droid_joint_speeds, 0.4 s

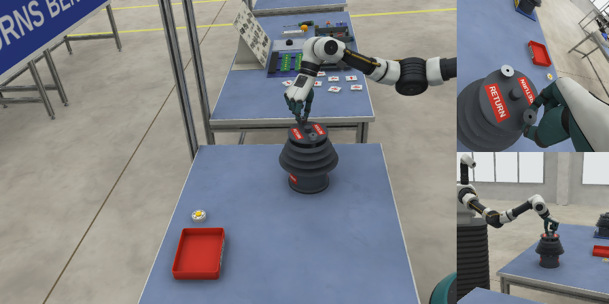R joints 50 50 66 60 -91 -34, 531 -564 229, 0 0 -100, 94 34 0, 11, tips 15 29 124, 15 65 125, 6 45 63, -10 43 56, -22 42 51. Torso joints 344. Base. Camera 1222 419 923, -32 -77 -56, -88 46 -12

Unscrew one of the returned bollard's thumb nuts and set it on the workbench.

[0.08, 0.00, -0.01, -0.03, -0.07, 0.01, 1.00, 0.000, 0.000, 0.000, 0.000, 0.000, 0.000, 0.000, 0.000, 0.000, 0.000, 0.000, 0.000, 0.000, 0.000, 0.000, 0.000, 0.000, 0.000, 0.000]
